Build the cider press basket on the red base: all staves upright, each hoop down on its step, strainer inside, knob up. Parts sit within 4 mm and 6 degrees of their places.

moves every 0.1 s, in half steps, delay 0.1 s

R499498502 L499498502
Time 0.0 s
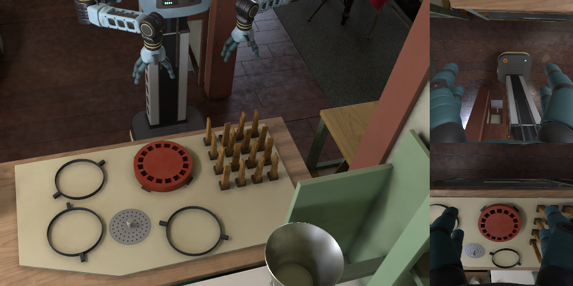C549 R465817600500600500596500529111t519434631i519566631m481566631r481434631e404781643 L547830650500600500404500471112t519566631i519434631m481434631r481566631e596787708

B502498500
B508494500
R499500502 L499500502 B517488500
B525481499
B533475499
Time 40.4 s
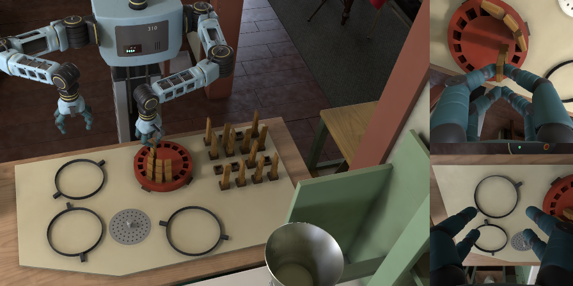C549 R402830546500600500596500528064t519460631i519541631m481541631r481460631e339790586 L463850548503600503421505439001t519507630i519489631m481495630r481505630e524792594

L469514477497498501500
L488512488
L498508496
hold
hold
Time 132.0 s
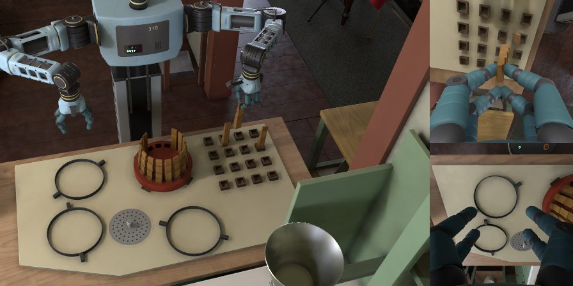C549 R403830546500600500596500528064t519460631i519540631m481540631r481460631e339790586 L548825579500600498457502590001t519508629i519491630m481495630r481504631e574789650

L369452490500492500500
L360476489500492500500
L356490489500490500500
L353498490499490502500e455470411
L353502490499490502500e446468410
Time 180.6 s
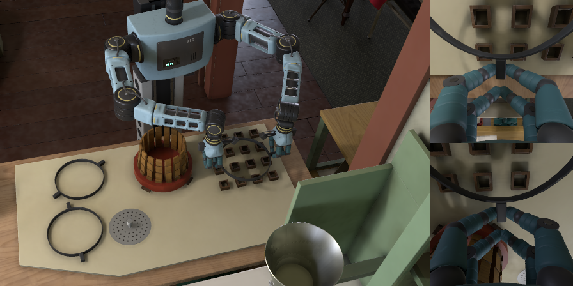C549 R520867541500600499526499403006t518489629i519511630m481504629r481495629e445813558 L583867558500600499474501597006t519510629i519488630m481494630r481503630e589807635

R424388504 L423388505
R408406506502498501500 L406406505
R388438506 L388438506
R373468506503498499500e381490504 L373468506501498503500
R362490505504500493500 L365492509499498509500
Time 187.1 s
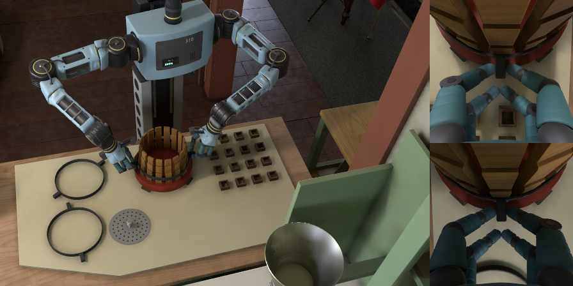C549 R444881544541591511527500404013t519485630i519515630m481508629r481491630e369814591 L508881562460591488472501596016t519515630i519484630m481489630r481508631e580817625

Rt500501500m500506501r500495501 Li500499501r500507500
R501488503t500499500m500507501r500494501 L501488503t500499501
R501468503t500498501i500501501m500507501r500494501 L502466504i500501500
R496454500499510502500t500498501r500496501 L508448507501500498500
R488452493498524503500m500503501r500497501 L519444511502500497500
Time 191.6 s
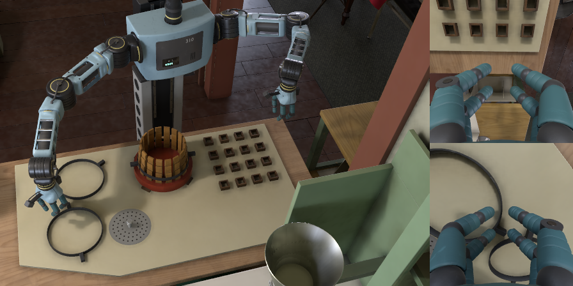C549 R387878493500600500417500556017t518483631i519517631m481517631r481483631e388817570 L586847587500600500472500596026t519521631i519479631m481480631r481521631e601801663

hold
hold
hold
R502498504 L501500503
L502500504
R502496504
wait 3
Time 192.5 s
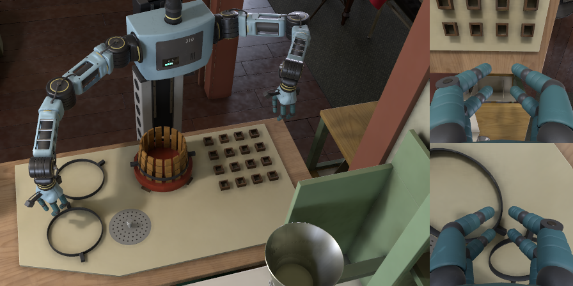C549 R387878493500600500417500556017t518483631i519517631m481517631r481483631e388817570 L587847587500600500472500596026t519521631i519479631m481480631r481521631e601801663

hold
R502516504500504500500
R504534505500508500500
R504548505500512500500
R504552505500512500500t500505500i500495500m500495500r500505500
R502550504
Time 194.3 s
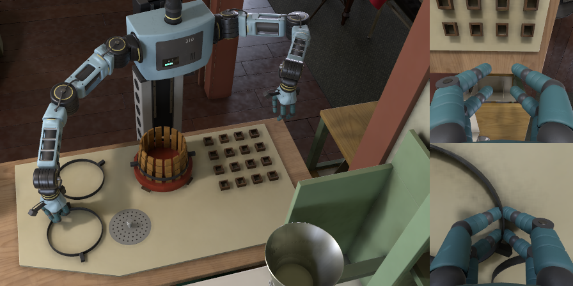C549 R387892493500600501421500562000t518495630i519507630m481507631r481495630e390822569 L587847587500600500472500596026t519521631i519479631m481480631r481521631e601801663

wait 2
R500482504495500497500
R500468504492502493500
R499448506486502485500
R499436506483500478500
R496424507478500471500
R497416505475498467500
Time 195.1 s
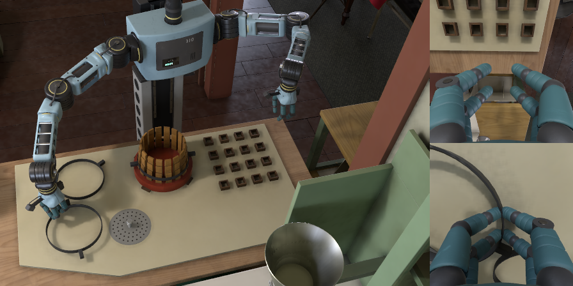C549 R387886494507600494422509562000t518495630i519507630m481507630r481495630e384819573 L587847587500600500472500596026t519521631i519479631m481480631r481521631e601801663

R495410504474498466500
R502408501475494467500
R530418492484488476500
R563432484491480488500
R596456475496476495500
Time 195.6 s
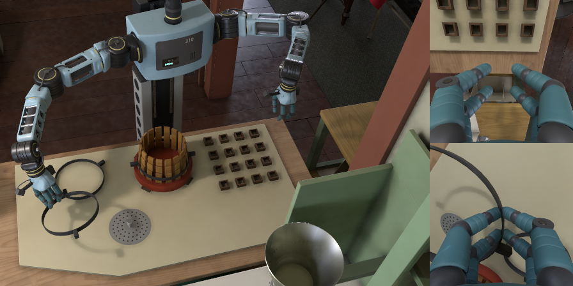C549 R388868493528594479425535556000t518495630i519507630m481507630r481495630e376815582 L586847587500600500472500596026t519521631i519479631m481480631r481521631e601801663

R612476471498474499500
R622490470500474500500
R622496470501474498500
R624498471499474497500e570502444
R624498471498474499500e577496444
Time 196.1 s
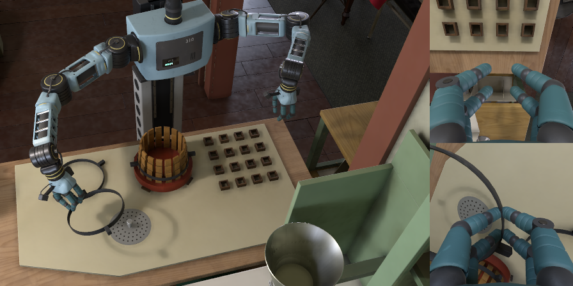C549 R410863487533593484417537542000t518495630i519507630m481507630r481495630e385816572 L587847587500600500472500596026t519521631i519479631m481480631r481521631e601801663

R624496471498474499500 Le498492496
R624496471498474499500
R624496475498474499500
R625498481498474499500t501526482
R626498491498474499500
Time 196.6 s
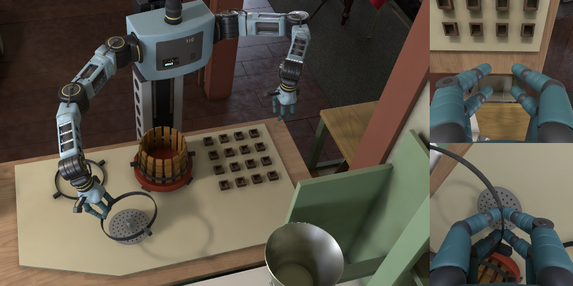C549 R435863480536593490411537525000t518495630i519507630m481507630r481495630e402815561 L587847587500600500472500596026t519521631i519479631m481480631r481521631e601800663

R626496502498474499500
R626496514498474499500
R624496527498474499500
R619496542500474500500
R614498555500474500500
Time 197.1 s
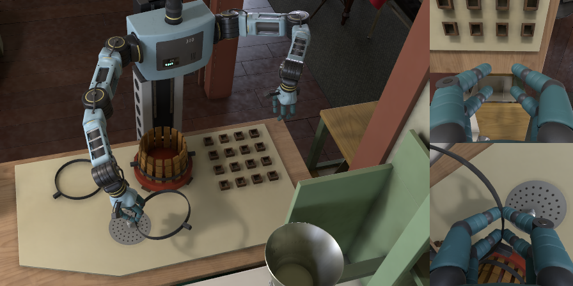C549 R461863480537593497408537508000t519495630i519507630m481507630r481495630e422814556 L587847587500600500472500596026t519521631i519479631m481480631r481521631e601800663

R605498569500474500500
R599498580499472497500
R592496589499472497500
R583496595501472498500
R578498600501472498500
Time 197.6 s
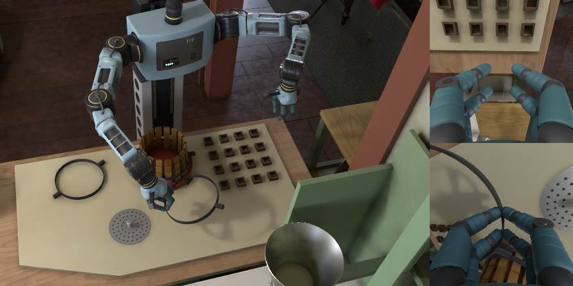C549 R484863493537593504408537490000t519495630i519507630m481507630r481495630e423816556 L587847587500600500472500596026t519521631i519479631m481480631r481521631e601800663

R576498603501472498500
R576498603501472498500
R576498603501472498500
R576498603501470498500
R576498603501472498500
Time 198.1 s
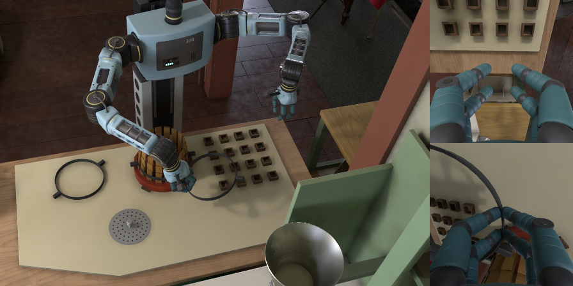C549 R500863513535593511411537472000t519495630i519507630m481507630r481495630e422817557 L587847587500600500472500596026t519521631i519479631m481480631r481521631e601800663

R577498601501472498500
R577498601503472499500
R577498601503472499500
R579498602501472498500
R578498600501474498500
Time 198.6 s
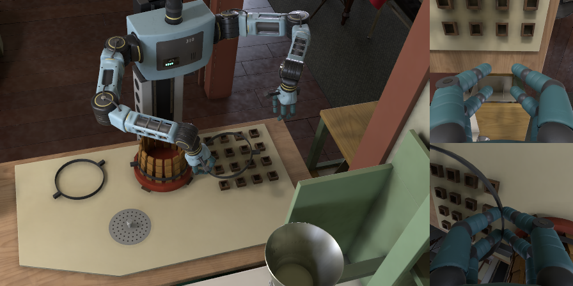C549 R516863534532593518419537455000t519495630i519507630m481507630r481495630e429818556 L587847588500600500472500596026t519521631i519479631m481480631r481521631e601800663

R578498600501474498500
R578498600501474498500
R578504597500474500500
R568524582496474502500
R555550565493478508500
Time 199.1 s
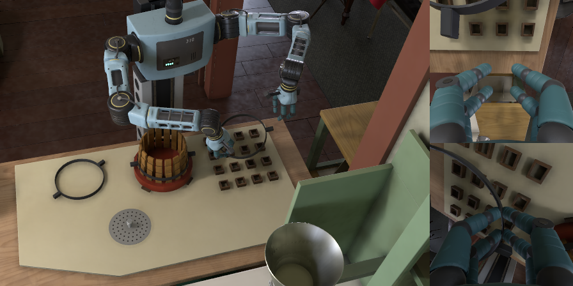C549 R533863554528593524429537440000t519495630i519507630m481507630r481495630e443818558 L587847588500600500472500596026t519521631i519479631m481480631r481521631e601800663

R534570541486484512500
R517576522480492518500
R505554508482496515500
R499528502t500525483r500539465
hold
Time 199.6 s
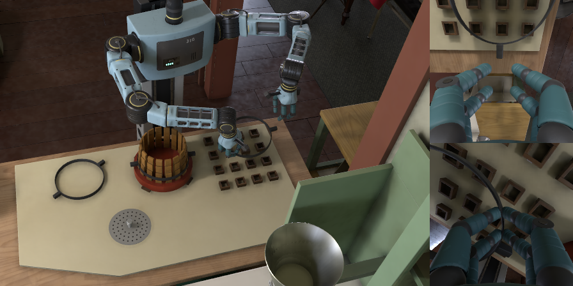C549 R541876562516597518433524430000t519495630i519507630m481507630r481495631e455820562 L587847588500600500472500596026t519521631i519479631m481480631r481521631e601800663

hold
hold
L497498501
hold
hold
R495498501
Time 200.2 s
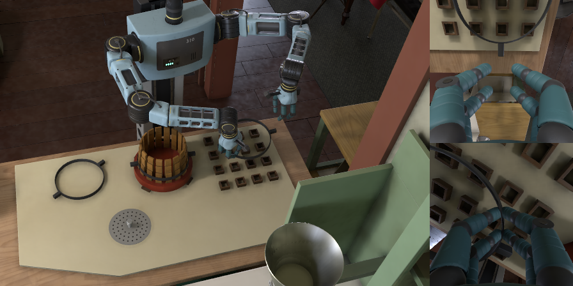C549 R541877562515598516433522429000t518494630i519506630m481507630r481495630e456820562 L587847588500600500472500596026t519521631i519479631m481480631r481521631e601800663

R493500500
hold
hold
hold
hold
R499516502494502506500
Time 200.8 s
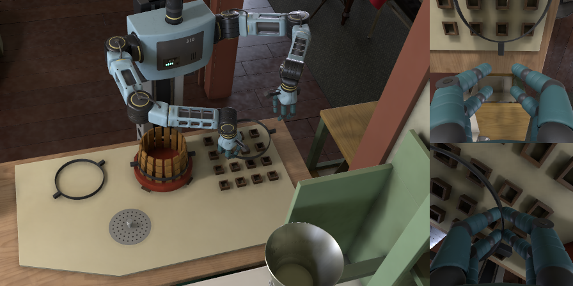C549 R540877562515598516433522429000t518494630i519506630m481507630r481495630e455821562 L587847588500600500472500596026t519521631i519479631m481480631r481521631e601800663

R498534503488502512500
R500546504485500514500
R500542504485500514500
R499534502487500511500
R496526502490500508500
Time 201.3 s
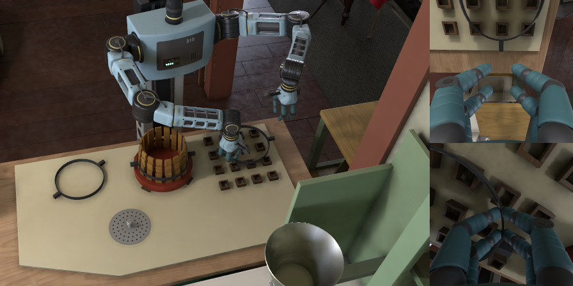C549 R541884562507599508431510428000t518494630i519506630m481507630r481495630e460821564 L587847588500600500472500596026t519521631i519479631m481480631r481521631e601800663

R497516501492500505500
hold
hold
hold
Rt501520488i500468477m500467476r500532476
Rt500507497i500488494m500487494r500512494
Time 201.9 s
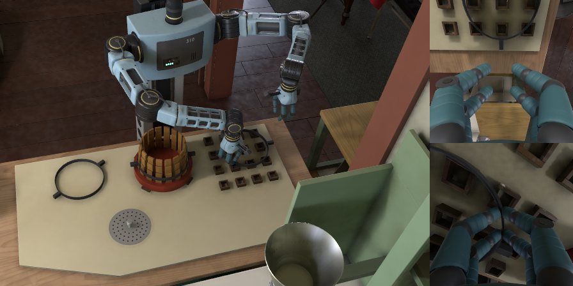C549 R541887562504600504431505428000t518494630i519506630m481507630r481495630e462822565 L587847588500600500472500596026t519521631i519479631m481480631r481521631e601800663

Rt500499500i500501500m500501500r500499500
Rt500497500i500503500m500503500r500497500
Rt500496500i500505500m500505500r500496500
Rt500487500i500513500m500513500r500486500
Rm500513500
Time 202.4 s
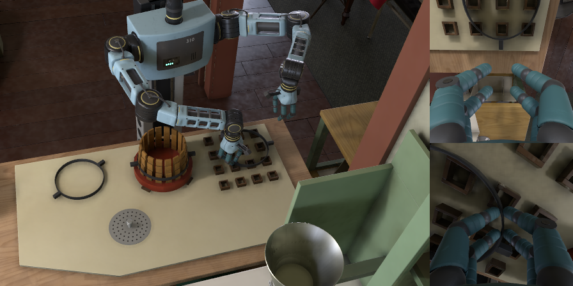C549 R541887562504600504431505428004t518490630i519511630m481511631r481490631e462822565 L587847588500600500472500596026t519521631i519479631m481480631r481521631e601800663

Rm500509500r500490500
Ri500504500r500496500
Rt500499501
R496496502 L497502501
R496478502500498500500 L497520501
R495460501500496500500 L497540501
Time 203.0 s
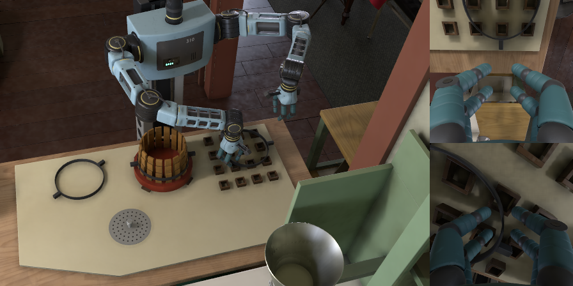C549 R541887562504600504431505428026t518479631i519521631m481521631r481479631e462822565 L587847588500600500472500596026t519521631i519479631m481480631r481521631e601800663

R494454503499482502500 L496548502
R490460506499470502500 L496544502
R486470508499458502500 L496536502
R481474509499454502500 L499534502
R475480511497452501500 L497532501
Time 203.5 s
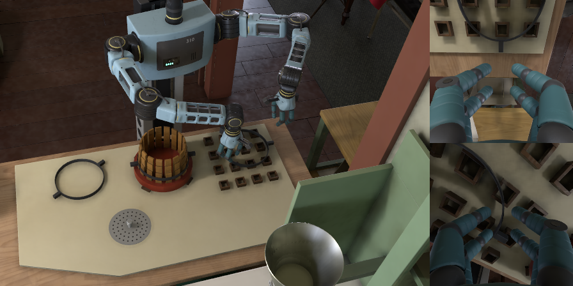C549 R540880563503600504441504419026t518479631i519521631m481521631r481479631e461818564 L587855588500600500472500596026t519521631i519479631m481480631r481521631e601803663

R471484513497452501500 L497532501
R470488515497452501500e478486490 L496532502
R470490515499452502500 L496534502
R470490515499452502500 L496534502
R470490515499452502500 L497532501
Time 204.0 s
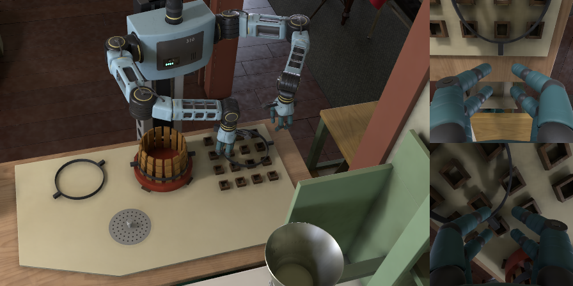C549 R535877565501600502472502404026t518479631i519521631m481521631r481479631e457816562 L587863588500600500472500596026t519521631i519479631m481480631r481521631e602805663

R470490515497452501500 L497532501
R470490515497452501500 L497532501
R470490515497452501500 L497532501
R470490515498454499500 L497532501
R474492513500460500500 L499526502
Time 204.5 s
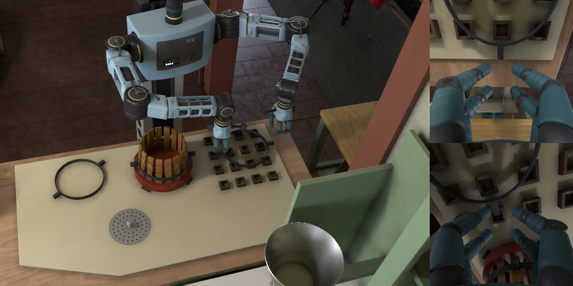C549 R529875568500600501506501400026t518479631i519521631m481521631r481479631e453814560 L587870588500600500472500596026t519521631i519479631m481480631r481521631e602807663

R478494510500468500500 L497520501
R485496505499480502500 L497512501
hold
R496498502
hold
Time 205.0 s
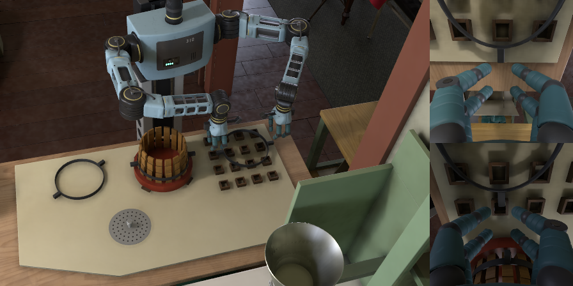C549 R525874570500600500527500404026t518479631i519521631m481521631r481479631e450813559 L587874587500600500472500596026t519521631i519479631m481480631r481521631e602809662

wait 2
L496498502
L495498501
hold
L496496500
hold
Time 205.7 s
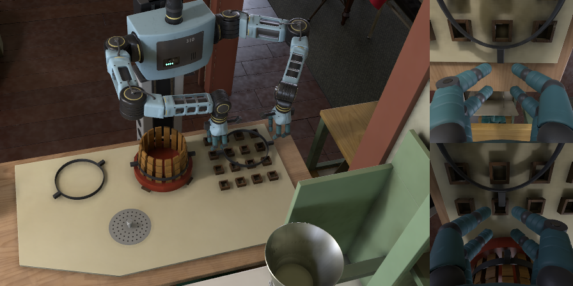C549 R525874570500600500527500404026t518479631i519521631m481521631r481479631e450813559 L587874587500600500472500596026t519521631i519479631m481480631r481521631e602809662

hold
hold
R498516499 L497516501
R498532499 L497534501
R498548499 L498548499
R499550497t500506500i500496500m500495500r500505500 L498552499t500495500i500505500m500505500r500495500e498514487
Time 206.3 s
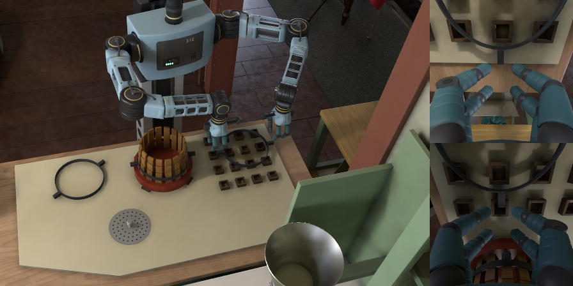C549 R526876570499600500527500404026t518479631i519521631m481521631r481479631e450814559 L587876587500600500472500596026t519521631i519479631m481480631r481521631e602809662

R498550499 L498550499e496508486
R497546501t500506500i500496500r500505500 L497546501500500500500t500495500m500506500e498510487
R497536501t500506500i500496500m500495500r500505500 L497534501t500495500i500505500m500506500r500495500
R497524501t500506500i500496500m500495500r500505500 L499522502t500495500i500505500m500505500r500495500
Rt500506500i500496500r500505500 Lt500495500i500505500m500506500r500495500
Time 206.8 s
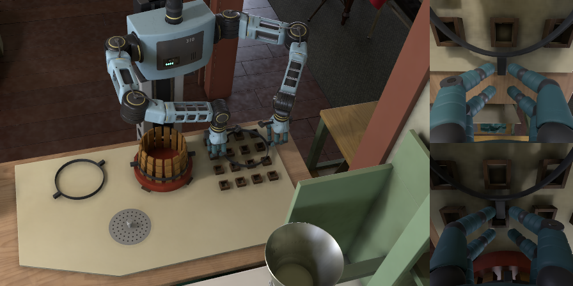C549 R526886570499600500527500404015t518486631i519517631m481516631r481484631e451819560 L587886587500600500472500596015t519515631i519484631m481485631r481516631e602812660

Rt500506499i500496500m500495500r500505500 L499504502t500495500i500502500m500506500r500495500
Rt500500499i500501500m500495500r500505500 Lt500500499i500499500m500506500r500495500
Rr500505500 Lm500506500r500495500
Rm500495500r500505500 L497500501t500501500r500495500
Rm500495500r500505500 Li500502499m500501499r500497500
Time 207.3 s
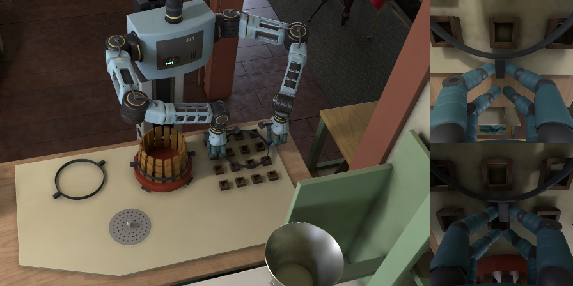C549 R526888570500600500527500404011t518489631i519517631m481510631r481491631e451819560 L587887587500600500472500596012t519512631i519485632m481493631r481509631e602812660

Ri500499500m500497500r500502500 Lt500488495i500519492m500517490r500483491
Rt500512495i500481492m500484491r500517490 Lt500477487i500535479m500532476r500469477
Rt500523487i500465480m500469477r500532476 Lt500470480i500542467m500540464r500461465
R497496501t500529481i500457469m500460465r500540464 L497496501t500472482i500541468m500539465
R497482501 L497482501i500541468r500462467
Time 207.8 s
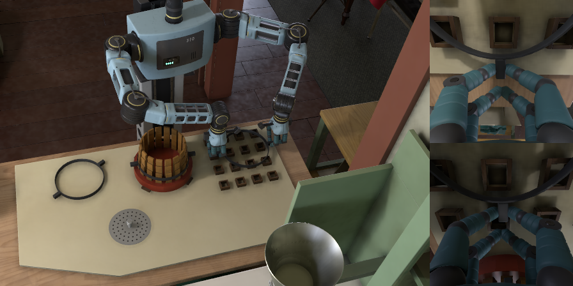C549 R526888569500600500527500404007t518491630i519514630m481506630r481495630e451819560 L587888587500600500472500596006t519510630i519488630m481496630r481505630e602813660

R495462501m500462467 L496462500
R489434498 L491432499
R481410496 L481410496
R466392491 L466390491
R450382487 L450382487
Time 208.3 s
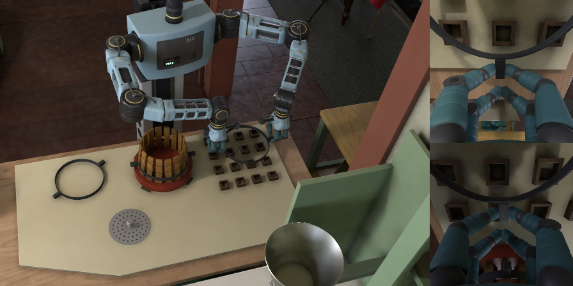C549 R525879569500600500527500404006t518492629i519514630m481505630r481496630e449815559 L586879587500600500472500596006t519510630i519488630m481496630r481505630e602810661

R434380482 L434380482e484452468
R424382479 L424382479
R415392475 L415392475
R405404472 L405404472
R389434467502500501500 L390434466
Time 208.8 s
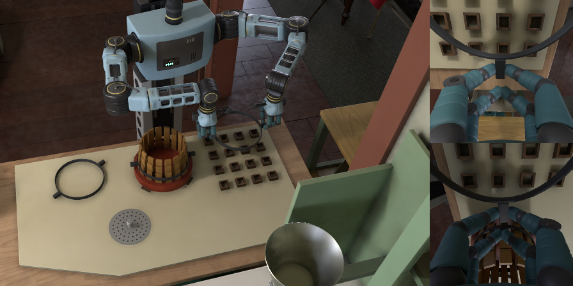C549 R513855565500600499527499404006t518492629i519514630m481505630r481496630e436806557 L574855583500600500472500596006t519510630i519488630m481496630r481505630e599801655

R376464462501500498500e379492508 L378462463501500503500
R367488458504500493500 L370488461498500511500
R362502458506500485500 L368500459494500518500
R362508458508500475500 L368508459491500527500e466510443
R361512460510500467500 L370510461488500537500e471518450
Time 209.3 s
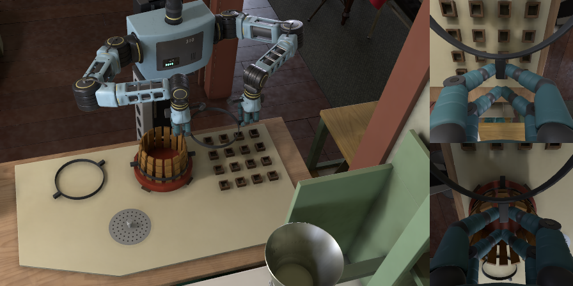C549 R488847558505600501527500404006t518492629i519514630m481505630r481496630e410805559 L550847575497600499472500596006t519510630i519488630m481496630r481505630e591796641

R361512460512500460500t500526484i500459469r500538466 L371512463486500543500e478528459
R363512461513500459500 L373512463487500546500e478534462
R369510462511500462500 L378512463487500541500
R378510463508500470500 L384510464489500535500
R397510470506500478500 L402510470492500525500
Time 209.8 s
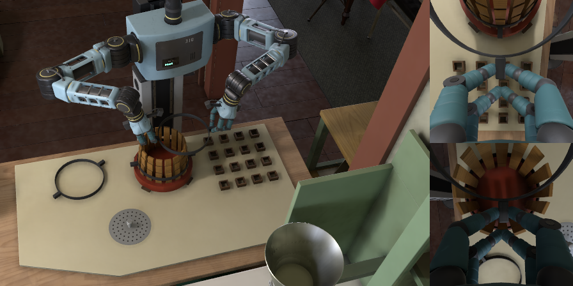C549 R461850549531595509528500404006t518492629i519514630m481505630r481496630e377812579 L522850567471595492473499596006t519510630i519488630m481496630r481505630e585801632

R419512476 L421514477494500518500
R448518486501500494500 L451520485
R472524493 L474524494
R489520498 L492520498
R496510502
